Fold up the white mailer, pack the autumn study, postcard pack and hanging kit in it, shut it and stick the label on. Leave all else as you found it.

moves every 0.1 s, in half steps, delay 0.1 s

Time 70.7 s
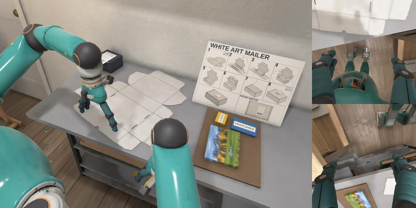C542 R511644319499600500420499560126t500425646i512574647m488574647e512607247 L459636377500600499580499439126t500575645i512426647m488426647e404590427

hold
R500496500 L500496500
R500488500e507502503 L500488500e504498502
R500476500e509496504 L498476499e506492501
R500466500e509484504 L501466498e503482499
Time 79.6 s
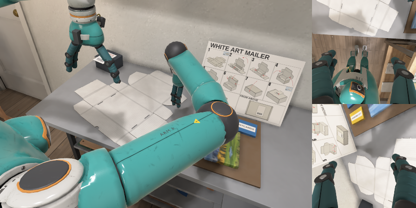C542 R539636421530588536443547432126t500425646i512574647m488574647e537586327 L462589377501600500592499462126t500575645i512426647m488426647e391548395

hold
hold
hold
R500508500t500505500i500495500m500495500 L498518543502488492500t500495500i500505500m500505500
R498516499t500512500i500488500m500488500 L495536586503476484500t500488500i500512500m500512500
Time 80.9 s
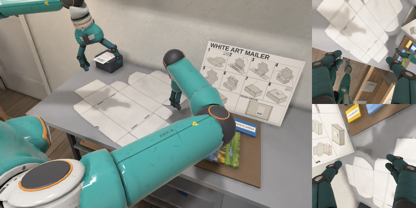C542 R539644422530588536443547432107t500437646i512561647m488561647e536590328 L458608422527595513596472504107t500563646i512439647m488439647e368566406

R502516501t500508501i500493501m500493501 L485542599507470481500t500492501i500507501m500507501
R501516503t500494499i500503499m500503499 L485542599507470481500t500506499i500496499m500496499
R501516503 L484542596505472480500
R503518504 L483544598506472478500
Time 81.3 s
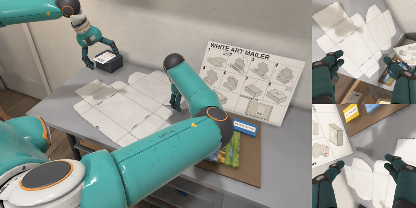C542 R540647422530588536443547432096t500443647i512557648m488557647e536591328 L456616442536591522589460521096t500556647i512444647m488444647e363571407

R503518504 L483544598507472479500t500502499
R504516502 L483544598507470481500
R502516501 L482544595505470480500
R501518503 L483544594507472481500
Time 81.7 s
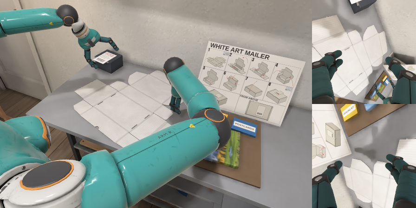C542 R540650423530588536443547432105t500439646i512560647m488560647e535593328 L452626464543584534575446538104t500561646i512440647m488440647e361580408

R503518504 L479544596507470481500
R503516504 L480546594505470480500
R503516504 L485554588507474481500
R503516504 L491562577506478483500
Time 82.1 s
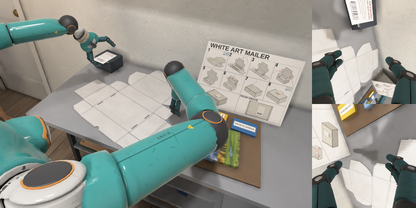C542 R541655423530588536443547432105t500438646i512560647m488560647e534595329 L446637488545575548555434551104t500561646i512440647m488440647e368591407

R502512501 L498552547504486491500
R500506500 L502538519
R500504500 L506528507
R500506500 L506532507
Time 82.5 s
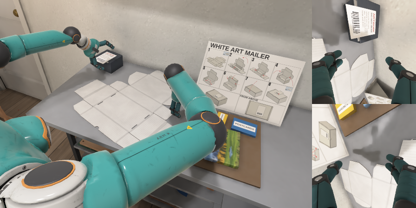C542 R541657424530588536443547432105t500438646i512560647m488560647e534596329 L445647497545571554546430554104t500561646i512440647m488440647e375596405

R500506500500498500500 L507530508501498498500
R502506501 L508526511e572504474
R502504501 L503526504e589496466
L502516496e556496475
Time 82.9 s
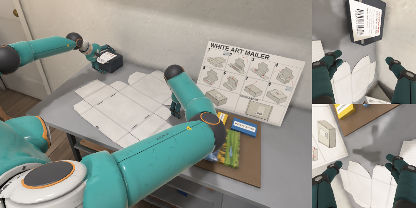C542 R541658424530588536444547432105t500438646i512560647m488560647e534597329 L446653499545571554545429554104t500561646i512440647m488440647e386598402

Le517500492
L500502500
L500500500
R500500500
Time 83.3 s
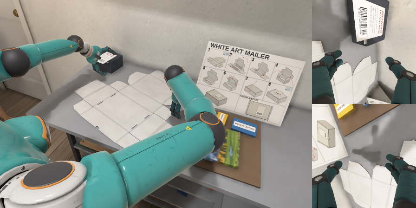C542 R541658424530588536444547432105t500438646i512560647m488560647e533597330 L446656498545571554545429554104t500561646i512440647m488440647e394598398

hold
hold
hold
R501512498 L501510503504500497500e447522519
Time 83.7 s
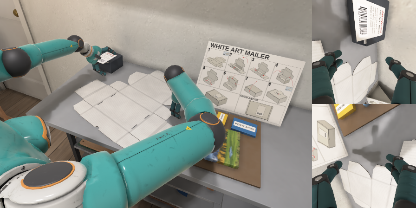C542 R541658424530588536444547432105t500438646i512560647m488560647e533597330 L446655498545571554545429554104t500561646i512440647m488440647e394598398

R504526497 L503522499508500493500e413538526
R504534495500502500500 L498532495509502491500e426538516
R504528497 L501530489509502491500e453528507
R503532495 L501530489508502493500e470526499
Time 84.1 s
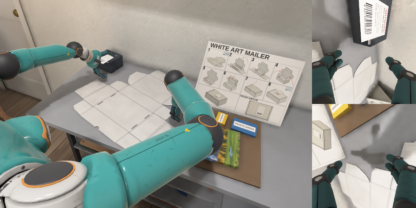C542 R542664423530588536443547433105t500438646i512560647m488560647e533599329 L447660498549566558542425550104t500561646i512440647m488440647e382604402

R501526494 L501524494506502496500
R499522497 L496520498
R498510499 L498510499
hold
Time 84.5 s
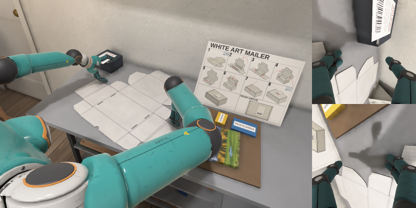C542 R542669422530588536443547433104t500438646i512560647m488560647e533602329 L447665497551562560541422547104t500561646i512440647m488440647e378608401

Lm500499500
Li500499500
Rm500502500 L500502500m500498500
R496504494 L495502496i500498500
R490504489i500502500 L490504489m500497499
R487506485i500503499m500504499 L486504487i500497499m500496499
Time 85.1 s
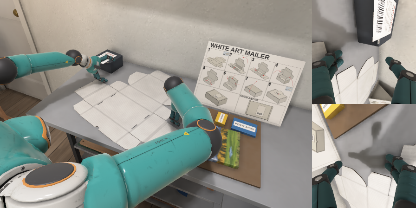C542 R542669422530588536443547433103t500438646i512559647m488558647e533602329 L446665496551562560541422547103t500561645i512441647m488442647e377608401

R486506482i500504499 L483504483498498499500i500496499m500495499
R487506485500496500500m500505499 L478506476493496506500i500495499
R486506487500492500500i500506499m500506499 L470508469486492511500m500494499
R484506488500490500500m500507499 L465510466482490514500i500494499m500493499
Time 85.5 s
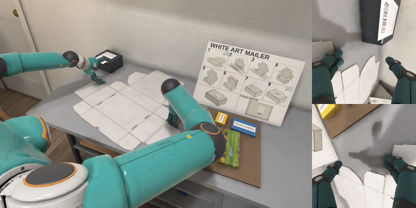C542 R539669419529588537444547432103t500438646i512558647m488557647e535602325 L442665491548565559541424551102t500561645i512442647m488443647e365606404

R484506488500490500500i500506499 L463510465482490516500i500493499
R484506488498490499500i500507499m500508499 L463512465482490516500m500492499
R484506488498490499500 L463514465481490513500i500492498m500491498
R482506487500490500500m500508498 L461514464481490513500
